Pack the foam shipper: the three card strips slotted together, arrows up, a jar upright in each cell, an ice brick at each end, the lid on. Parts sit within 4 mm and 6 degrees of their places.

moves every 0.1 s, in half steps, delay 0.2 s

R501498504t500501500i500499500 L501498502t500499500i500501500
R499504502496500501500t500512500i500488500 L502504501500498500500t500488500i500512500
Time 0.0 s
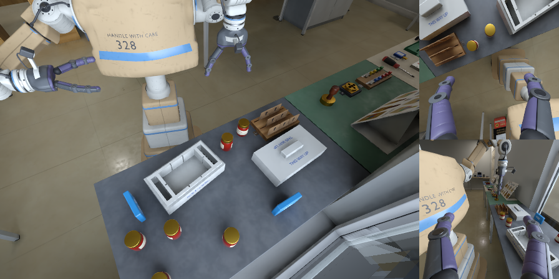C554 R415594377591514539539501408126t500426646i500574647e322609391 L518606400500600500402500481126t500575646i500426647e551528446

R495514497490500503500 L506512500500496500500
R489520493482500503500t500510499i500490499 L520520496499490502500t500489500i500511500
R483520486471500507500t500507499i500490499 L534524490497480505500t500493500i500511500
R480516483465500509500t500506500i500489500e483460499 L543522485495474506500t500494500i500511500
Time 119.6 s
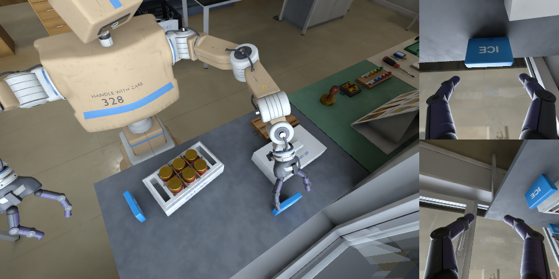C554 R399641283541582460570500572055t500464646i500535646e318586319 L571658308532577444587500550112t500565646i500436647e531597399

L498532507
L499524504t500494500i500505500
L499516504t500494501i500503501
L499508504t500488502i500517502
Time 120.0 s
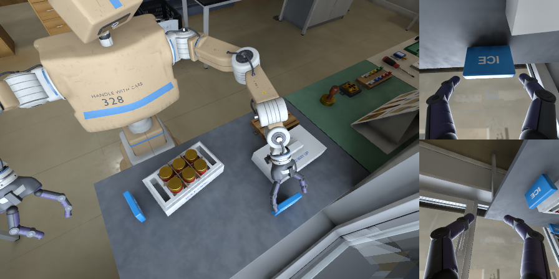C554 R399641283541582460570500572055t500464646i500535646e318586319 L571665308532577444587500550112t500565646i500436647e532601400

Lt500498500i500504500
Lt500504499i500501499
L499498504t500495500i500511500
Lt500481501i500529500
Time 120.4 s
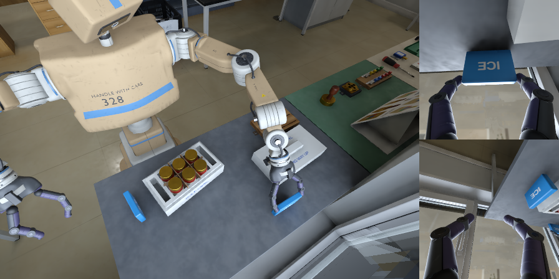C554 R399641283541582460570500572055t500464646i500535646e318586319 L571667308532577444587500550098t500558647i500443648e532602400

Lt500468499i500545494
Li500543494
L499496504t500468497i500545492
L499482504t500469498i500544493
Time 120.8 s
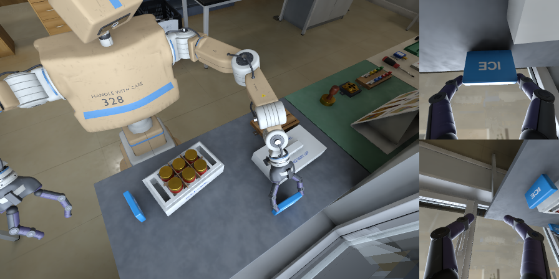C554 R399641283541582460570500572055t500464646i500535646e318586319 L571667309532577444587500550094t500556647i500447647e532602400

L497464505t500472498i500541494
L488438510500504500500t500474498i500538495
L478416517500512500500t500477499i500534496
L461416529500522500500t500480500i500531498e519446542
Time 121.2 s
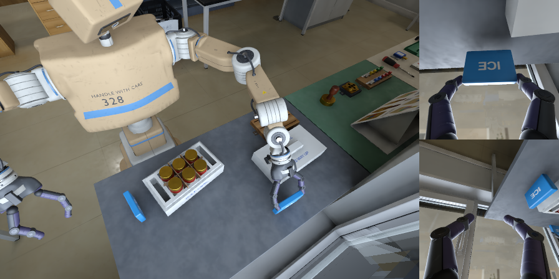C554 R400641283541582460570500572055t500464646i500535646e318586319 L570660309531577444587500549094t500556646i500446647e533598401

L445432540500530500500t500482500i500528498e526450557
L439450546500536500500t500484501i500525499e529468560
L435464547500538500500t500485500i500523499e528484558
L436474544501538502500e521488550
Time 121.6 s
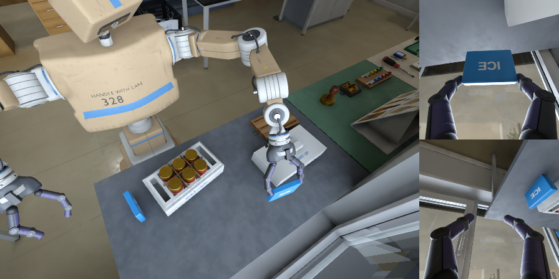C554 R399641283541582460570500572055t500464646i500535646e318586319 L559645316520576438595499530094t500556646i500446647e539588414

L434478545501540502500i500522499
L434484545501540502500i500523499
L434488545501538502500
L434490545502538499500t500486501i500522500
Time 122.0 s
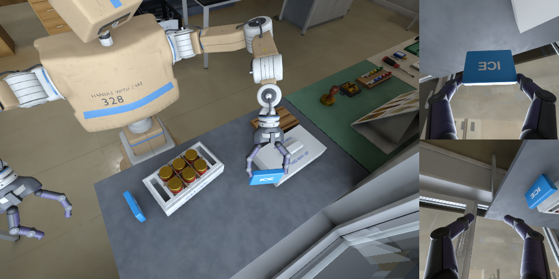C554 R399641283541582460570500572055t500464646i500535646e318586319 L543641326500576435600500499095t500557646i500446647e543586425

L436492544502538499500
L434492545501540502500i500520500
L434492543501540502500i500521500
L434494543501540502500
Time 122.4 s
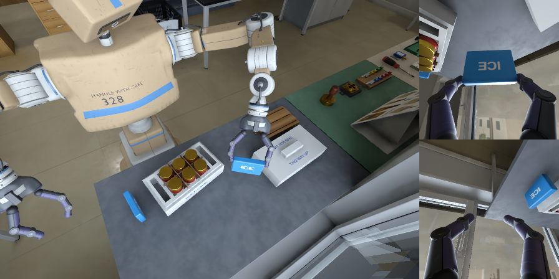C554 R399641283541582460570500572055t500464646i500535646e319586319 L531640334485577437597499476095t500557646i500446647e546586433

L434494543501540502500
L432496544501540502500e502498512
L434498543500538500500e498492509
L434498543500538500500
